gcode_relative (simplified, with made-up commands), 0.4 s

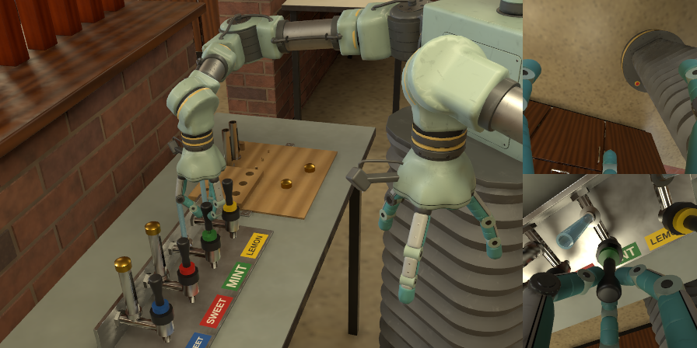R 481 -313 157, 1 1 -100, -95 31 0, 13, tips 0 -15 144, 11 8 145, -13 7 145. L 399 214 354, 0 0 -100, 0 -100 0, 142, tips 0 82 147, 71 -41 147, -71 -41 147. Base. Camera 862 665 849, -40 -76 -51, -87 50 -6

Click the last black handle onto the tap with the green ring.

T1 G91 G1 X0.0 Y0.4 Z-5.6 A0.0 B0.0 C0.0 S35.7
